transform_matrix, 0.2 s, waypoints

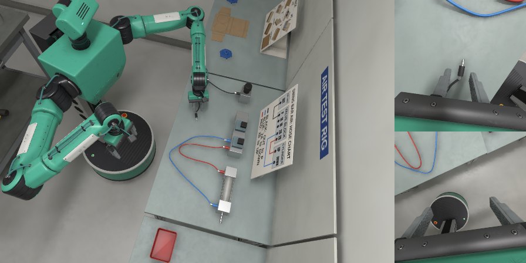R 462 -277 1205, 14 1 -99, 1 -100 -1, 110. L 577 191 923, 16 -22 -96, -81 -58 0, 36. Base. Camera 862 -562 2177, -16 44 -89, 88 46 7
right matrix: 0.991 0.008 0.135 0.462 0.007 -1.000 0.009 -0.277 0.135 -0.008 -0.991 1.205; gripper: 0.110
left matrix: 0.560 -0.812 0.163 0.577 -0.781 -0.583 -0.223 0.191 0.276 -0.003 -0.961 0.923; gripper: 0.036
base: 0.000 0.000 0.000

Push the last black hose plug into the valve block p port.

right matrix: 0.991 0.008 0.136 0.462 0.007 -1.000 0.009 -0.278 0.136 -0.008 -0.991 1.205
left matrix: 0.535 -0.833 0.144 0.573 -0.801 -0.554 -0.228 0.184 0.270 0.007 -0.963 0.920
